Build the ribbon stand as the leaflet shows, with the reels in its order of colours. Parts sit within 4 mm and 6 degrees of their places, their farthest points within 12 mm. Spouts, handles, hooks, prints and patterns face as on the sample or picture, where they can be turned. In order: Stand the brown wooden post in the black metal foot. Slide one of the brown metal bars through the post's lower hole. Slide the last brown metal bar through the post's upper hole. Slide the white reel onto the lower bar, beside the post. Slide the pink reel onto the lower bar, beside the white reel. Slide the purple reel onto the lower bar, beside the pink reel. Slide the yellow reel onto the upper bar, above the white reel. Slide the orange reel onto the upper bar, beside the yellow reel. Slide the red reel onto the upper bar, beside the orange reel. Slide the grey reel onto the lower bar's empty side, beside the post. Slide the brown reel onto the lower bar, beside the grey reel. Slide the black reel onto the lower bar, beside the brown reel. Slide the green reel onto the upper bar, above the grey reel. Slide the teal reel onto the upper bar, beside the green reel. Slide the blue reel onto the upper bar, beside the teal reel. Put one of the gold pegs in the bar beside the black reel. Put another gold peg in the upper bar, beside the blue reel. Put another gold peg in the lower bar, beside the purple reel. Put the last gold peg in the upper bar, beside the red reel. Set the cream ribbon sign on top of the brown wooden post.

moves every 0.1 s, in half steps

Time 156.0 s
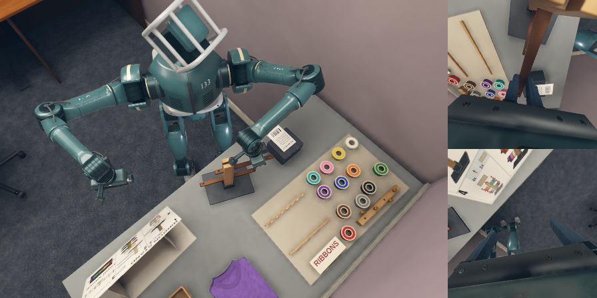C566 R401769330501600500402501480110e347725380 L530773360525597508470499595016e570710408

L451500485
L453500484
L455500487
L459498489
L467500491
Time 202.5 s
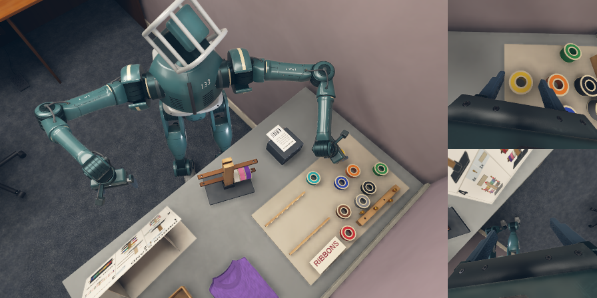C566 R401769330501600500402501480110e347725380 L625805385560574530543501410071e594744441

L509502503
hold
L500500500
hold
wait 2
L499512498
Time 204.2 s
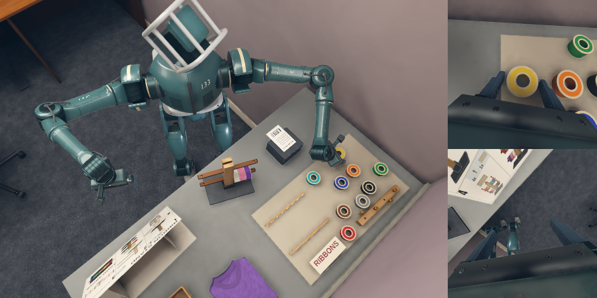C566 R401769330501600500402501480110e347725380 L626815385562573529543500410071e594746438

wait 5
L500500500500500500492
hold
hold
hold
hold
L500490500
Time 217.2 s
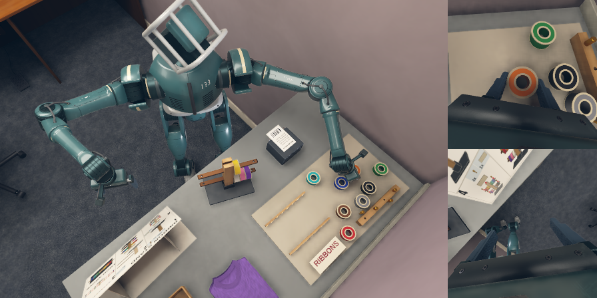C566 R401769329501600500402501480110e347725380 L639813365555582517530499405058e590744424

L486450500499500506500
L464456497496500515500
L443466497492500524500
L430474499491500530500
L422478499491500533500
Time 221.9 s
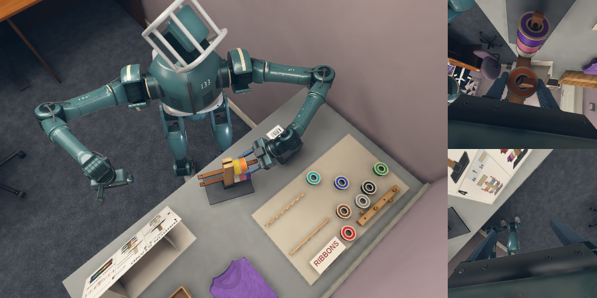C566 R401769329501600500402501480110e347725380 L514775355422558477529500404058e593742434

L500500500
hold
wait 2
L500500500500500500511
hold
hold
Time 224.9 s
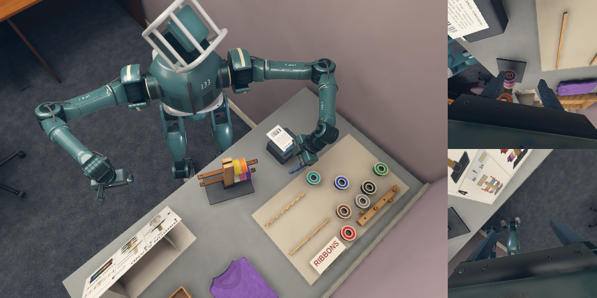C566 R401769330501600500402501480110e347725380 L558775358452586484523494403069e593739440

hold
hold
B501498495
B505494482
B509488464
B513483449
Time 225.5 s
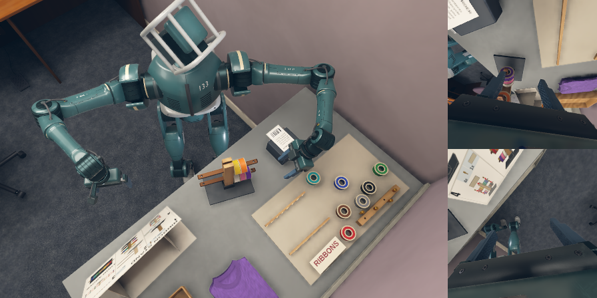C566 R393768331501600500401501486110e342725384 L551775350451586486517494402069e590739430

B515480441
B515480442
B512483450
B508488464
L503500503500500500500 B504494483
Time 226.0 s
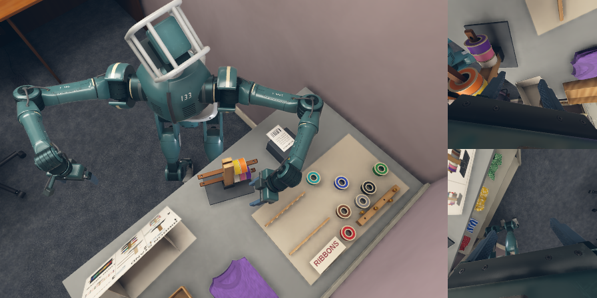C566 R361769337501600500400501505110e323725400 L521775326450586496498494400069e576739397

hold
L503500500
hold
hold
hold
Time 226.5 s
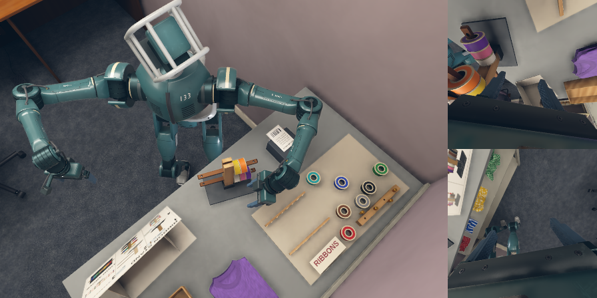C566 R361769337501600500400501506110e322725400 L520775325450586496497494400069e575739396

hold
hold
R500504500 L500502500
R500514500e500514500 L500514500e500514500
R500530500e500532500 L500532500e500532500
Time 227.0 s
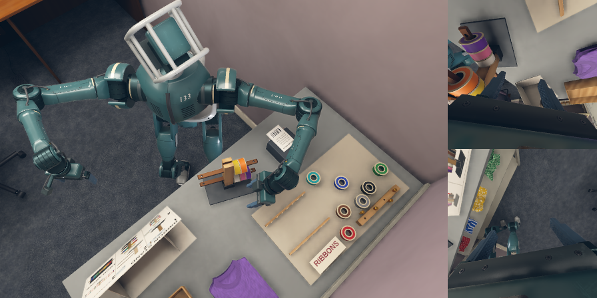C566 R361771338501600500400501506110e322726400 L520777325450586496497494400069e575740396

R500544500e500544500 L500546500e500544500
R500550500e500546500 L500550500e500546500
R500550500e500546500 L500548500e500546500
R500540500e500542500 L500538500e500544500
R500524500e501532499 L500524500e500532500
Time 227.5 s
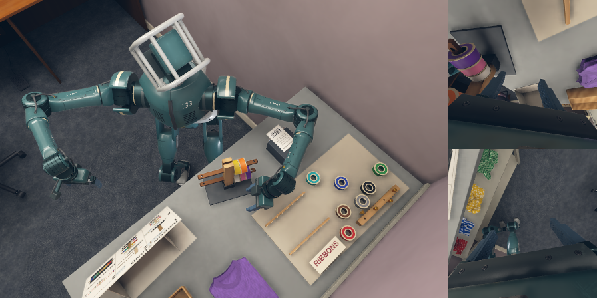C566 R361783338501600500400501506110e322738400 L520789325450586496497494400069e575752396

hold
R500500500
hold
hold
hold
L511502496500500497500
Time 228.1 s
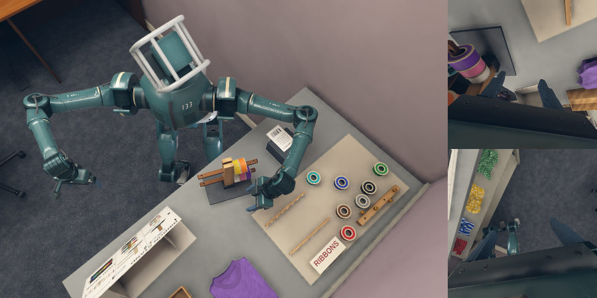C566 R361783337501600500400501506110e322740400 L520790325450586496497494400069e575754396

L525506493499502492500
L546510487499502483500
L566514483497502476500
L584516478495504469500
L598518474496504465500
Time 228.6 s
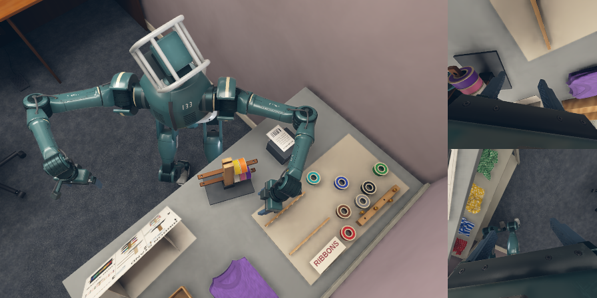C566 R361784338501600500400501506110e322740400 L534793321466594495494493400069e574753394

L603518471495504463500
L605518472496506462500
L605516472496506462500e494490492
L605516472496504462500
L603516471495504463500
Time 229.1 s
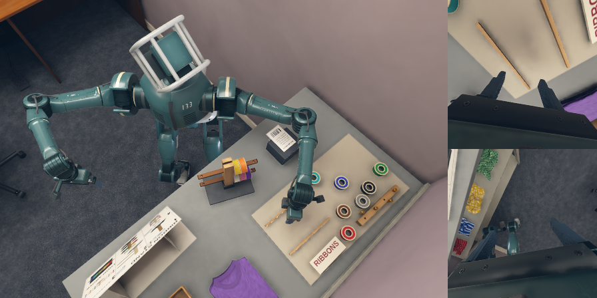C566 R361784337501600500400501506110e322740400 L563797314499600493487493401069e573752391

L603516471496506462500
L605516472495504461500
L603514471493504462500
L603514471495506463500
L603512471496506462500e489498482
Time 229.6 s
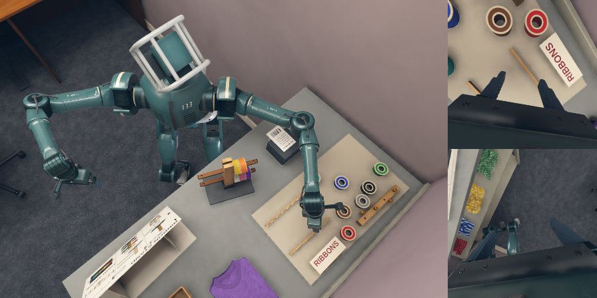C566 R361784338501600500400501506110e322740400 L591801306532594488480494402069e571752387

L603512471495506461500
L602510470493506462500
L597512471495504463500
L589510472495504466500
L567508479496504475500
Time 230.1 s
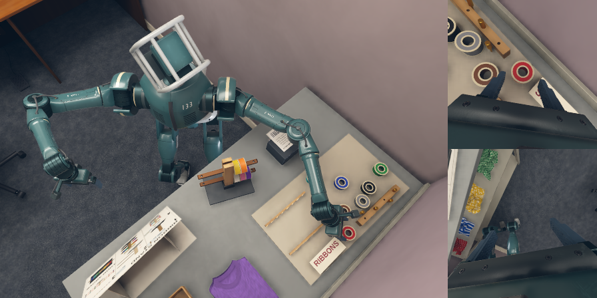C566 R361784337501600500400501506110e322740400 L618805299561578483475498403069e567755380

L540504488498502485500
L519502493498502493500
hold
L501500499499500499500
hold
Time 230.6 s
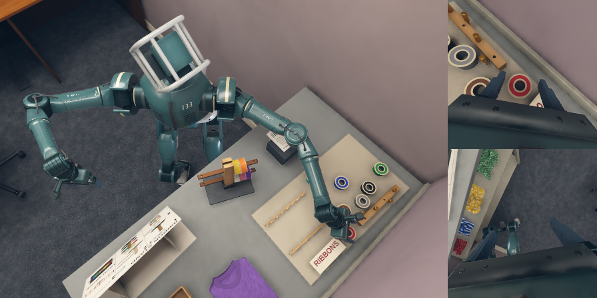C566 R361784338501600500400501506110e322740400 L624805297566573481474499403069e566756378

hold
L497512500
L497524500
L500530500
L500532500
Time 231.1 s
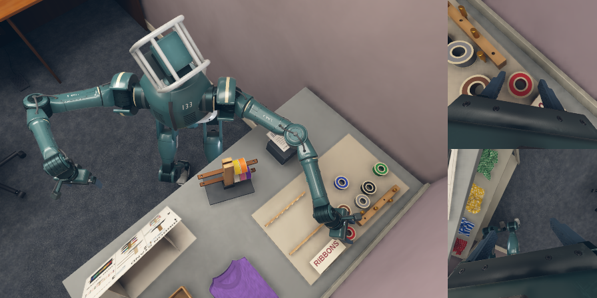C566 R361784337501600500400501506110e322740400 L623809297566573481474499403069e566758378

L500530500
L500528500
L499520499
L499512499
hold
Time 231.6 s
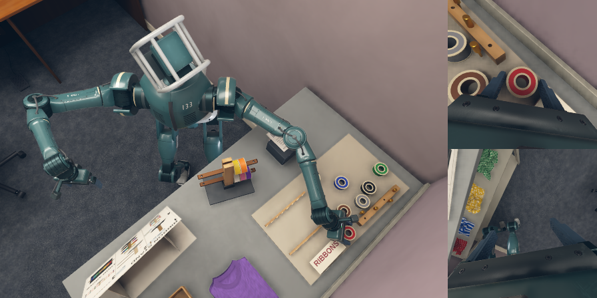C566 R361784337501600500400501506110e322740400 L623816297566573481474499403069e565760377

hold
L500500500500500500483
hold
hold
hold
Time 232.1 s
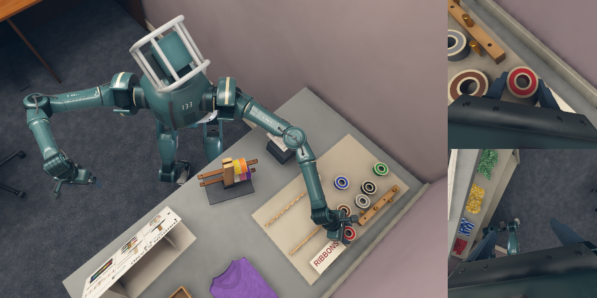C566 R361784337501600500400501506110e322740400 L623816297566573481474499403058e565760377

hold
L500500500500500500493
hold
hold
hold
L501500501
hold
L501500501
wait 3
L500490500
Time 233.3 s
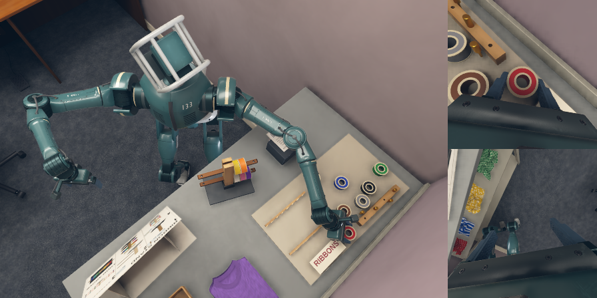C566 R361784337501600500400501506110e322740400 L623816297566573481474499403058e565760377

L499476501
L495458506500500503500
L488448511499498507500
L469454526501494517500
L453468541500492527500e524472545
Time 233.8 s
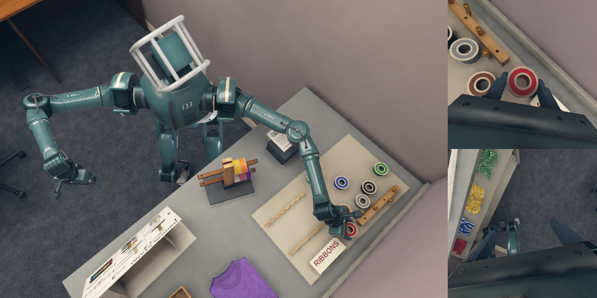C566 R361784337501600500400501506110e322740400 L620805300562577483476497403058e568756382

L441476549499492534500e529482552
L435482552501490535500e526494549
L432482552501490535500e523496547
L431480554501490538500e521504548
L431480554501490538500e518508546
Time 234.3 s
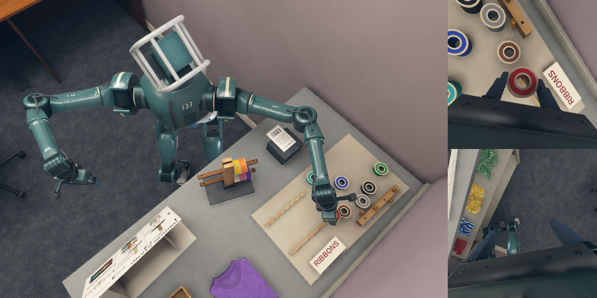C566 R361784337501600500400501506110e322740400 L602799314535592486486490401058e575754396

L431480554501488538500
L431480554501488538500
L431478554499490537500
L432478552499490537500
L431476551501490538500
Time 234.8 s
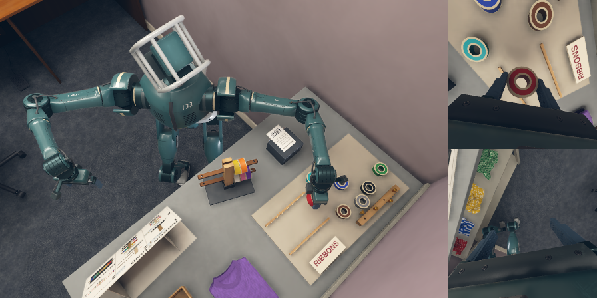C566 R361784338501600500400501506110e322740400 L584793328504599487499487401058e579758407

L429476552501490538500
L429476552501490538500
L429474552501490538500
L431474551501490538500
L431474551501490538500
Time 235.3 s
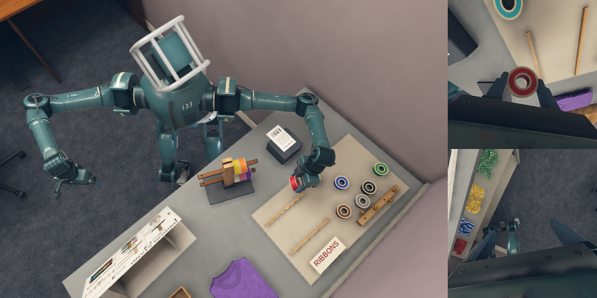C566 R361784337501600500400501506110e322740400 L565786342472595486512489401058e581764418

L431472551501490538500
L431470551501490538500e498536538
L432472549501490538500e497542537
L432472549501490538500
L433470548499490537500
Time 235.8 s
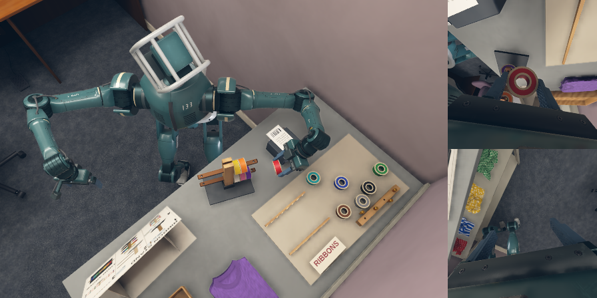C566 R361784337501600500400501506110e322740400 L547778356443580482524495403058e580774429

L439474539499492531500
L448482526500494524500
L461490511
L477496501500500506500
L490500496
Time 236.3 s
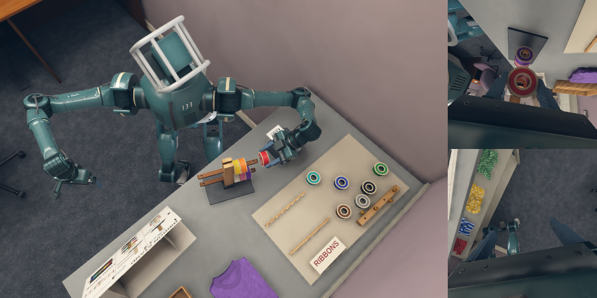C566 R361784337501600500400501506110e322740400 L535774362431569479528499404058e579779435

L497500497
hold
hold
hold
L496500499
L490500496501500499500
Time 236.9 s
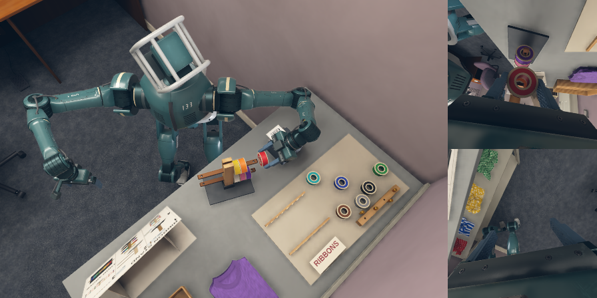C566 R361784337501600500400501506110e322740400 L534774362431569479528500404058e579778435

L484500494
L478500494e501500490
L474500493
L468500491
L462502488
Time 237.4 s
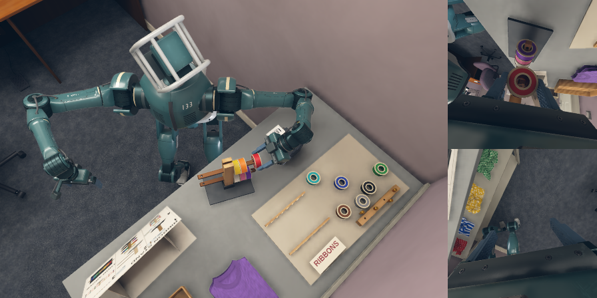C566 R361784338501600500400501506110e322740400 L527774360431570480528500404058e580777432

L460500488
L467502489
L477504493
L487504497
L494504498
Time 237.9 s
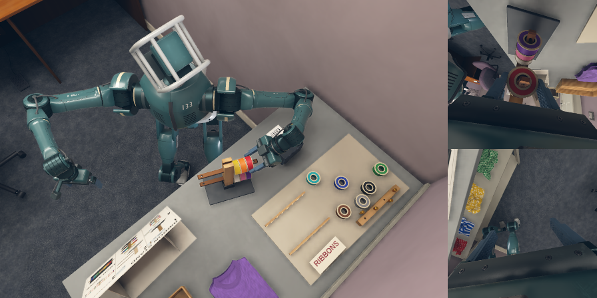C566 R361784337501600500400501506110e322740400 L520775357431570480528500404058e580774430

hold
hold
hold
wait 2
L500500500500500500511
hold
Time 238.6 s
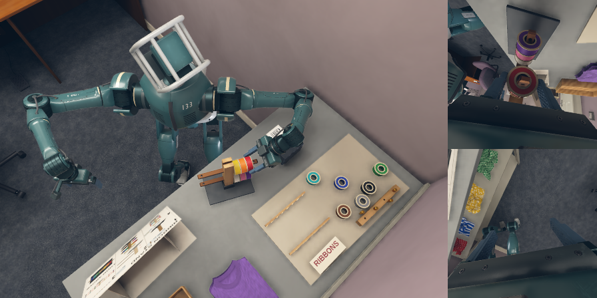C566 R361784337501600500400501506110e322740400 L520775357431569480528500404066e580774430

hold
hold
L501496501
L507490504
L517482505
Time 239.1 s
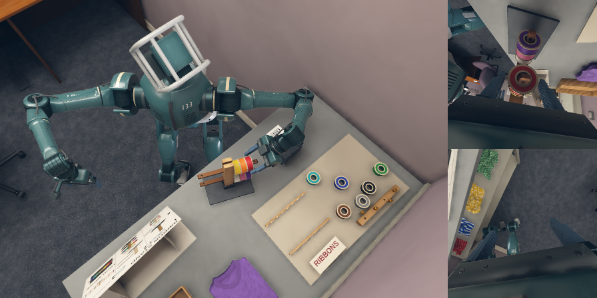C566 R361784337501600500400501506110e322740400 L521774358431570480528500404069e580774430

L529472510
L537470509499502499500
L546474506497504495500
L551486500494510489500e501498487
L559502494491516484500
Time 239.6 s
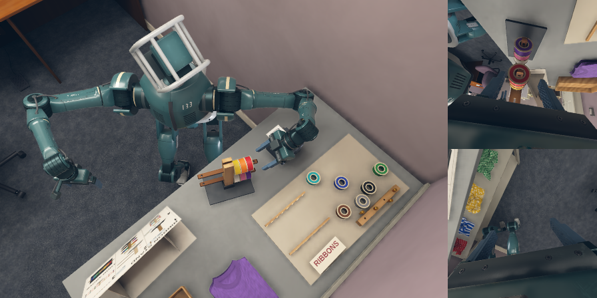C566 R361783338501600500400501506110e322740400 L533768359434572481523495403069e580774429

L566516489489520479500
L570524484486522477500
L571526483484524475500
L571528483486524474500
L571528483486524474500
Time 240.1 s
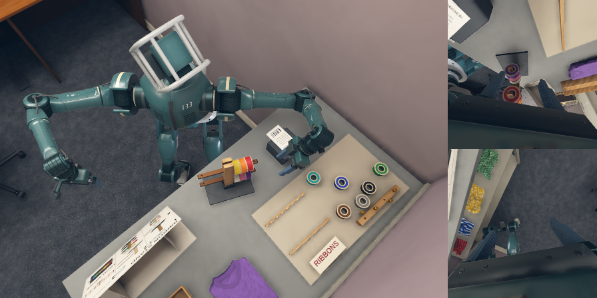C566 R361784338501600500400501506110e322740400 L552775355447583483499479402069e581771426

L573528481486524474500
L573526481484524475500
L573526481484526475500e499500492
L573526481486524474500e501498487
L572526479484524473500e501494493
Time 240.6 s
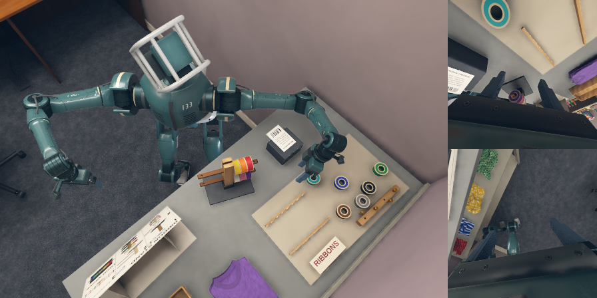C566 R361784337501600500400501506110e322740400 L572782349463591481470469410069e581769424

L572526479484524473500e500496494
L571524480484524475500
L571524480484526475500
L574526480486526474500
L574524480486524474500
